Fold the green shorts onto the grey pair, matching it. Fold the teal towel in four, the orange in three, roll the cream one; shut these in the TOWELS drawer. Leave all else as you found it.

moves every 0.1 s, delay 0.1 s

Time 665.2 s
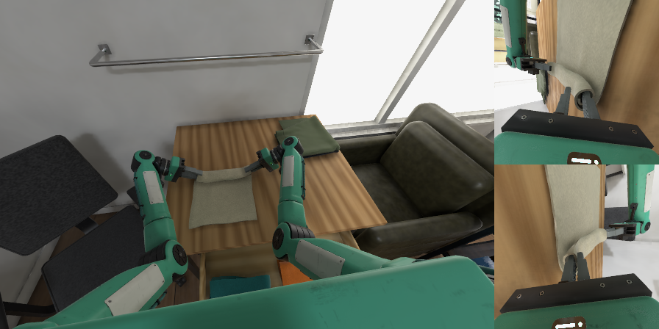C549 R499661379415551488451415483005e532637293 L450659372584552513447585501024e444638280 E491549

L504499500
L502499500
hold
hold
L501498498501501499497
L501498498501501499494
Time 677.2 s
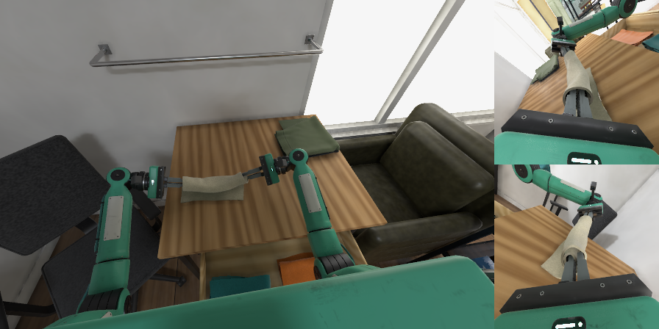C549 R495647361405530486468428562004e562649278 L444647353594530514487572432004e411647256 E491549

R500511505518494496500 L500511505516506509500
R500510506517494497500 L500509505516506508500
R500509505517494497500 L501509506515506508500
R500509505517493497500 L501509506515507508500e499496508
R501509505516493496500 L501509505515507508500e500497508
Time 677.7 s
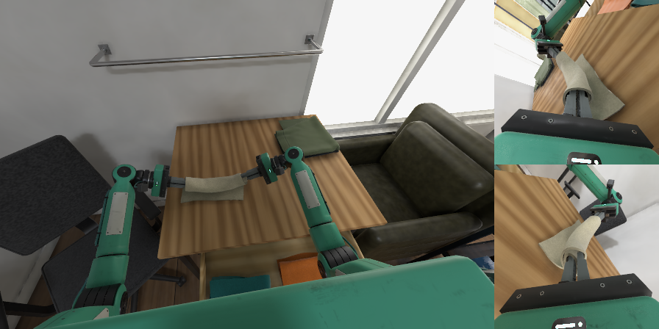C549 R495653364409539487459416535004e565648281 L444653356591539513470584455004e409646258 E491549

R501508506515493497500 L502508505514507508500
R501507505515493497500 L502507505513506507500
R501506504513494498500 L502506505512506506500
R501505504512494498500 L502506504511506505500
R501505503511494499500 L501505503510506505500
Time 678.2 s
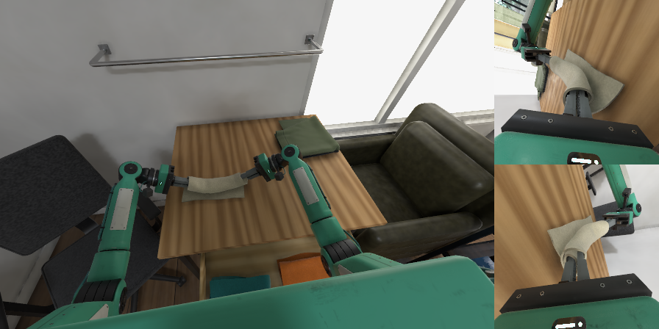C549 R495658367413548488451413504004e568646285 L445658360587548512454587483004e408644261 E491549

R500504503510495500500 L501504502509505504500
R500504502508496500500 L502502503508505503500e494496505
R500503501507496500500 L503499504507504502500e469486504
R501503501505497500500 L501502501e445475501
R500501500503498500500 L498504498e450475500
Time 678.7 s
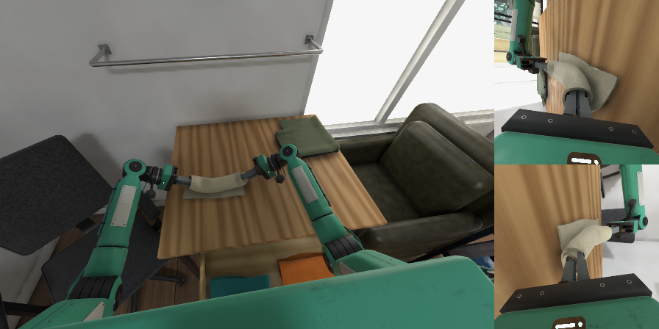C549 R495660369415551488451414487004e568645287 L446659362585551512449586499004e402642263 E491549

L498502497e472484501
L500499498e487491502
R501500500 Le494495502
R501501500501500500500 L501500499501500501500
hold
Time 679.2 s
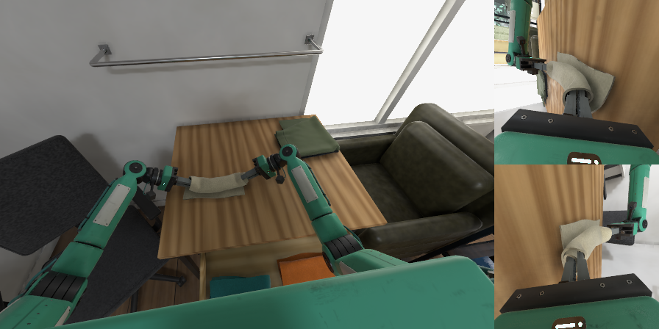C549 R495661369415551488451414484004e569645287 L445661361585551512448586500004e387634262 E491549

hold
hold
R501499499501499500500
R500499499501499500510
R500499500500500500505
hold
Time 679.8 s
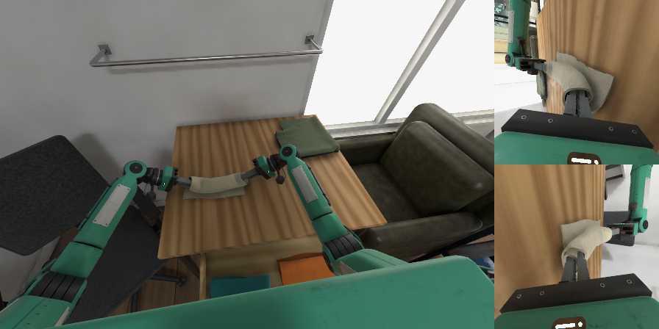C549 R495661369415551488451415482007e569645287 L446661361585552513448585501004e387634262 E491549

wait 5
R501499499
R503498499
R504498499499500499500
R505498500
R506497500499501500500e499500501
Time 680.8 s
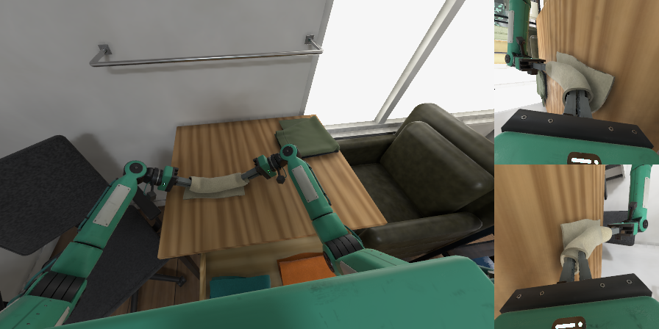C549 R496661369415552487450415484009e569644288 L446661361585552513448585501004e387634262 E491549

R507497500499501500500e499500501
R507497500
R508496501
R509495501
R510495500
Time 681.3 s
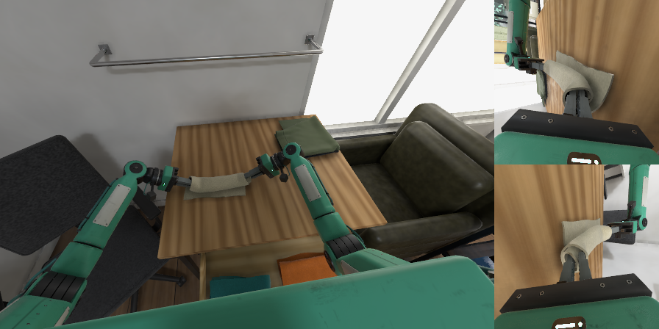C549 R499660370415552487450415485009e570644287 L446661361585552513448585501004e387634262 E491549

R511495500
R510495501
R509495501
R507496500
R505497500
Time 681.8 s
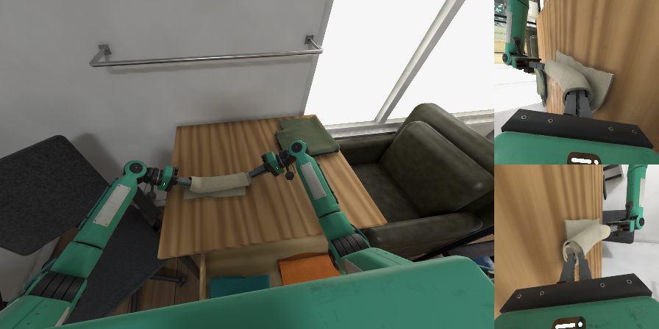C549 R505657370415552488450415485009e573644288 L446661361585552513448585501004e387634262 E491549

R503498499
hold
hold
R500498500498504498506
R500497501496508496511
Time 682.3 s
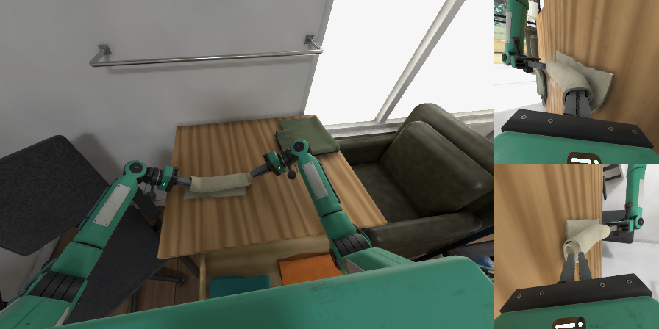C549 R506657371415552488450415485009e574644288 L446661361585552513448585501004e387634262 E491549

R500495500496509495500
R500494500496510494505
R500493501495511493500
R500492501495511493505
R500492501495512493500
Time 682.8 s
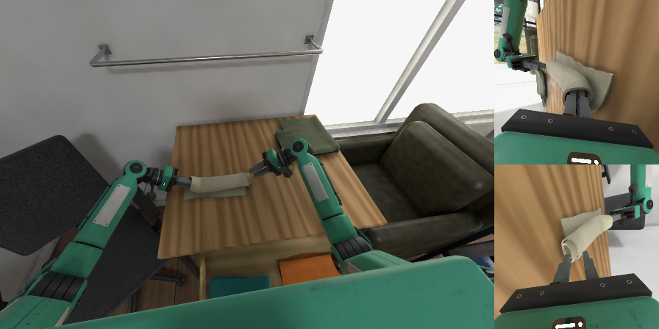C549 R505654371420560498440420503030e574645286 L446661361585552513448585501004e387634262 E491549

R500492500495512493505
R500492500494512493500e493501500
R500492500494513493505
R500493501494513493500
R500494500495513493505
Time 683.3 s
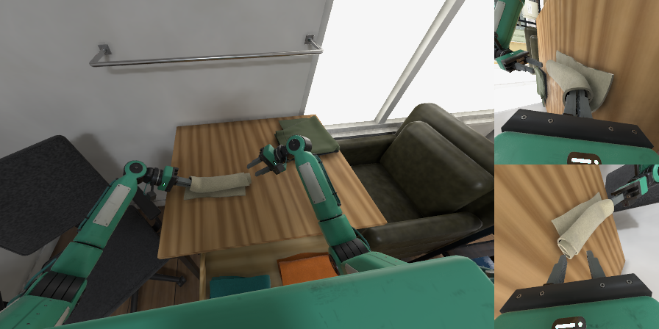C549 R505650372430571509433430526040e572645285 L446661361585552513448585501004e387634262 E491549

R499495500495512493500
R499496499494512493505
R497498500494513493500
R494500499494513492505
R492501498494513492500
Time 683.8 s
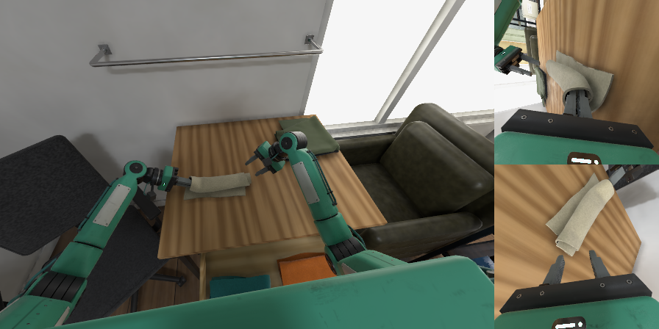C549 R504649372442580516434443549055e569645287 L446661361585552513448585501004e387634262 E491549

R490501498494514492505
R488501498494514492500e479498506
R488501498493514491505e477497507
R487501497493514491500
R486501497494514492505
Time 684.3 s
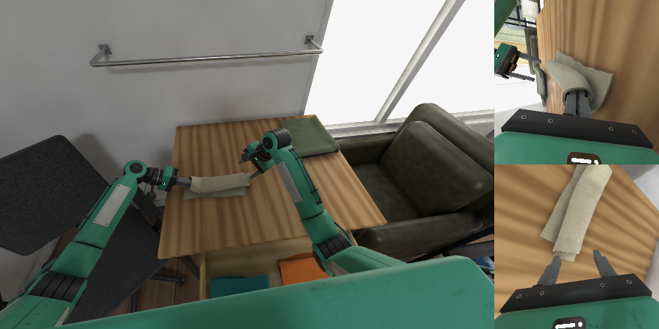C549 R498650372460590518442460571065e558643290 L446661361585552513448585501004e387634262 E491549

R485501497494514492500
R486502497494513492505
R486501497494513492500
R487501497494513492504
R488501496494513493500
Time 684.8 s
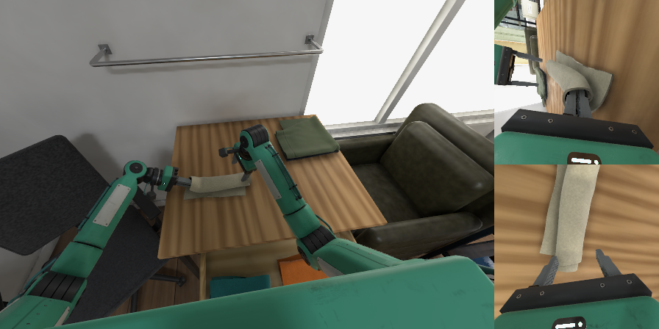C549 R490651371478596515458477588079e547640294 L446661361585552513448585501004e387634262 E491549

R489501496494512493505
R490502496494512493500
R492502497495511494500
R495504498497508495500
R498507498498505497500
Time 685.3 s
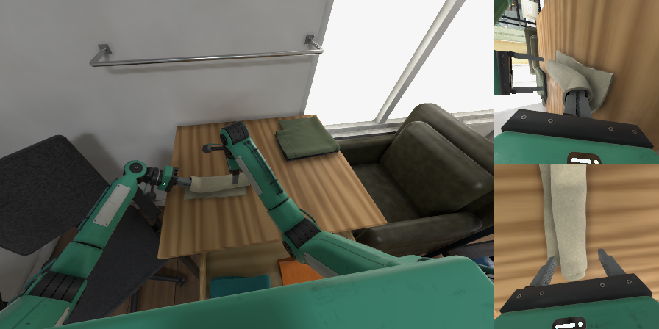C549 R485653369493599508476491597084e538636296 L446661361585551513448585501004e387634262 E491549

R498509498499503498500
R498511498499503499500
R498512499499503499500
R499513499499503498500
R499513498499502498500
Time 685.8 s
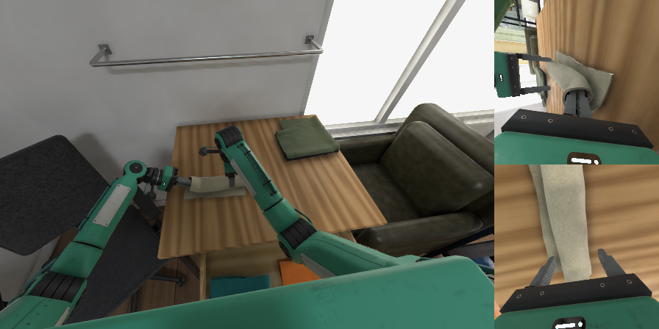C549 R483659369497600505482494598084e536636295 L446661361585551513448585501004e387634262 E491549

R499512498499502499500
R499509498499502499500
R500506499499502499500
R500503499
hold
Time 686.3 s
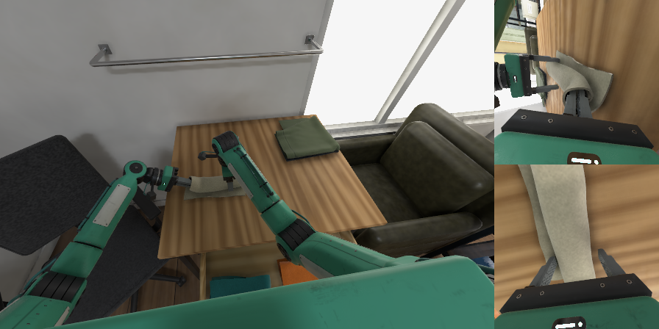C549 R482665369500600503486497599084e535636295 L446661361585551513448585501004e387634262 E491549

hold
hold
R501500499
Re496499499
R501501499
R501502499
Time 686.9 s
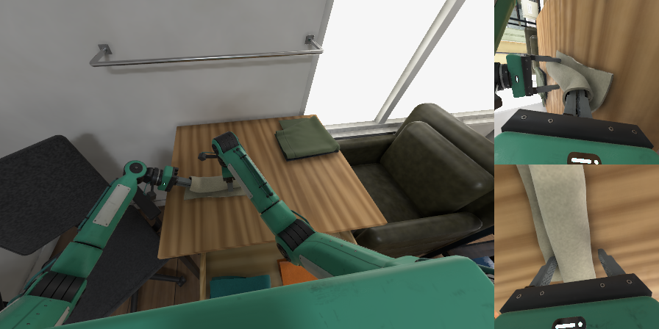C549 R482665369500600503486496599084e534637294 L446661361585551513448585501004e387634262 E491549

R501502499
R501502500 L501499499
R501502499
R501502499
R501502499
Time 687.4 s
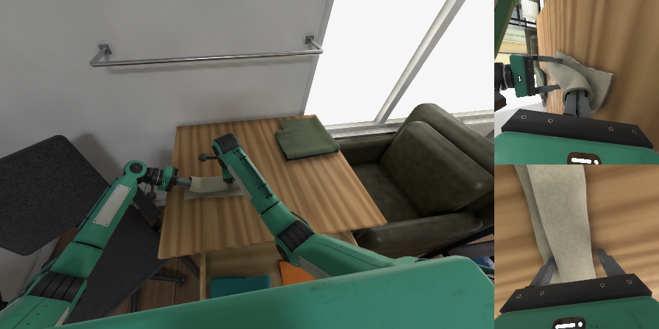C549 R482667369500600504486496599084e535637294 L446661361585551513448585501004e387634262 E491549

hold
R501501499
hold
R501499499
hold
hold
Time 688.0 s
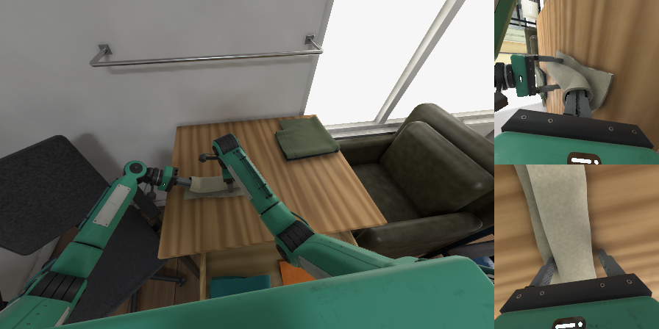C549 R482667369500600503486497599084e535637294 L446661361585551513448585501004e387634262 E491549

hold
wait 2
L499499499
L497499499
L496499498499500500500
L495499498
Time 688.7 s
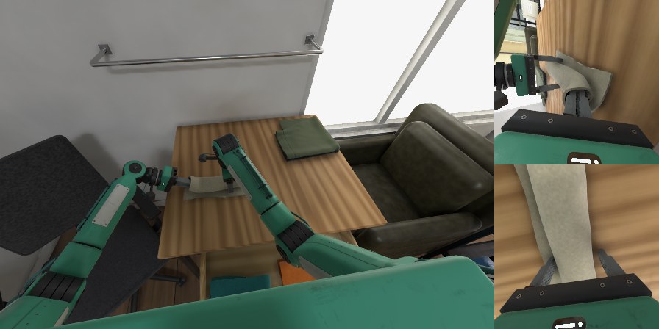C549 R482667369500600503486497599084e535637294 L445661361585551512448586500004e387634262 E491549

L494499498499499500500
L494499498
L496499498
L497499499499500500500
L498499499
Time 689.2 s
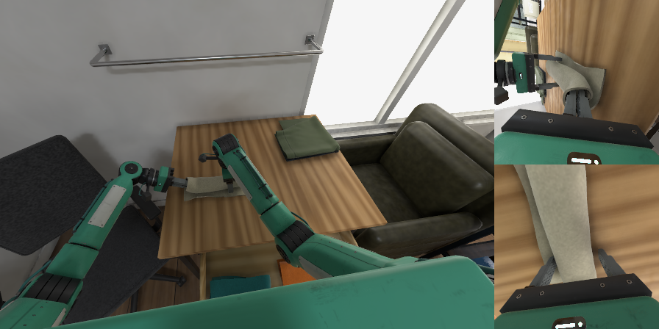C549 R482667369500600503486497599084e535637294 L442661361585551513449586498004e386633261 E491549

hold
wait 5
L502499499
hold
hold
hold
